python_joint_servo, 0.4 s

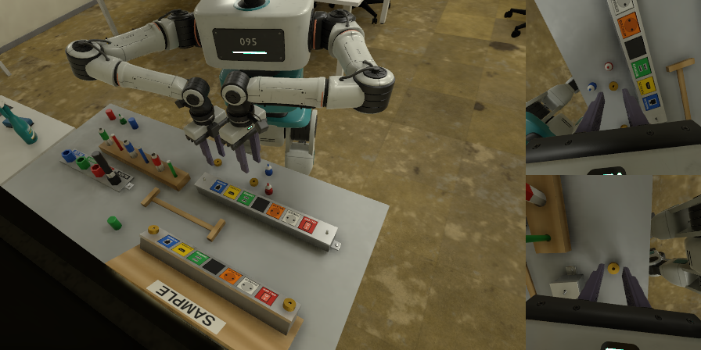R joints 101 34 -110 129 -91 74 -146, 312 -113 38, -1 0 -100, -86 50 0, 40. L joints 93 20 -89 108 -87 92 148, 379 31 102, 0 1 -100, 86 -51 0, 40. Torso joints 363. Base. Camera 949 248 771, -61 -20 -77, -20 97 -9
right.servo_j([1.756, 0.600, -1.912, 2.259, -1.594, 1.297, -2.548])
right.gripper.move(0.040)
left.servo_j([1.620, 0.345, -1.546, 1.880, -1.519, 1.607, 2.577])
left.gripper.move(0.040)
torso.move(0.363)
base.move(0.000, 0.000, 0.000)

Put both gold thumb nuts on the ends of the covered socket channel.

right.servo_j([1.744, 0.598, -1.922, 2.256, -1.609, 1.289, -2.546])
left.servo_j([1.473, 0.351, -1.604, 1.880, -1.683, 1.535, 2.579])
torso.move(0.368)
